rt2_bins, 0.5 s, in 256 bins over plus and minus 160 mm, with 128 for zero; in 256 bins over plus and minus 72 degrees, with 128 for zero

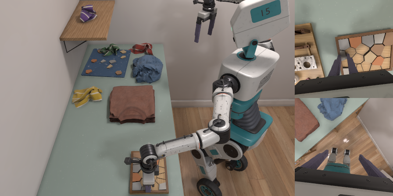R 370 -29 373, 0 0 -100, 0 -100 0, 128. L 43 776 28, 0 0 -100, 73 -69 0, 23. Base. Camera -334 1156 1060, 53 -52 -67, -70 -71 0

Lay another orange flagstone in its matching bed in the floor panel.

0 128 128 128 128 128 128 0 128 128 128 128 128 128 179 128 128 128
